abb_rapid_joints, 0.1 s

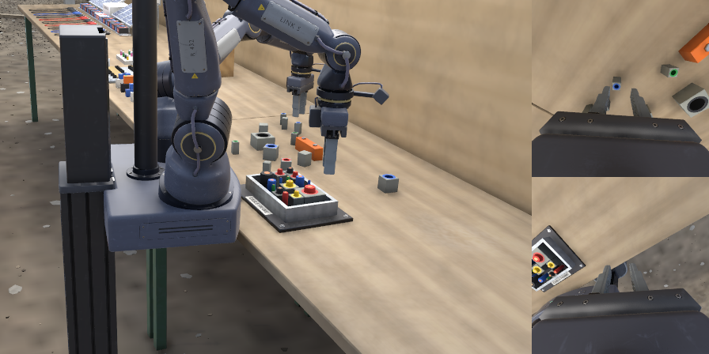R joints 18 -9 4 122 -21 63 13, 290 -321 1083, 0 0 -100, -30 -95 0, 33. L joints 36 57 -2 37 -14 74 -78, 539 591 929, 0 -1 -100, -68 -73 1, 37. Torso joints 575. Base. Camera -195 -1515 1534, 27 90 -35, 96 -27 5
T_ROB_R: MoveAbsJ [17.5,-9.1,4.2,122.3,-21.0,63.4,12.9], vmax, fine, tool0;
T_ROB_R: g_MoveTo 33.2;
T_ROB_L: MoveAbsJ [36.1,57.3,-2.3,36.8,-14.2,74.3,-77.6], vmax, fine, tool0;
T_ROB_L: g_MoveTo 37.2;
Set_torso [575.3];
Set_base [0.0,0.0,0.0];

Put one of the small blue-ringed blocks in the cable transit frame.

T_ROB_R: MoveAbsJ [17.5,-9.1,4.1,122.3,-21.0,63.3,12.9], vmax, fine, tool0;
T_ROB_L: MoveAbsJ [36.8,60.3,-2.5,32.7,-14.1,75.1,-78.0], vmax, fine, tool0;
Set_base [0.1,0.0,0.0];
